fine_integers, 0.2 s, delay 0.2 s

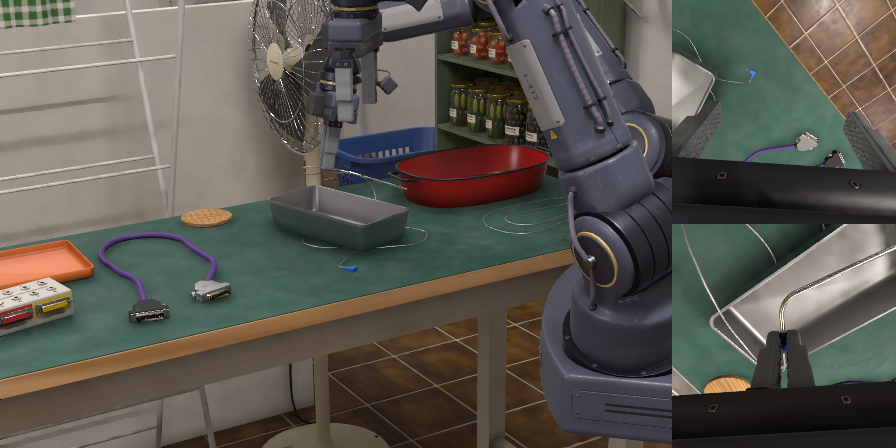R 584 -293 111, 12 21 -97, -56 82 10, 5. L 446 -13 275, 0 0 -100, 0 100 0, 110. Camera 20 1460 596, 29 -91 -31, -96 -29 -3
58405,-29279,11143,-8516,28270,2442,511,44565,-1283,27549,-8,-31407,-28,11000

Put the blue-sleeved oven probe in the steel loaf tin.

62253,-29562,10366,-10379,27399,2523,26,44578,-1280,27544,-8,-31406,-15,11000
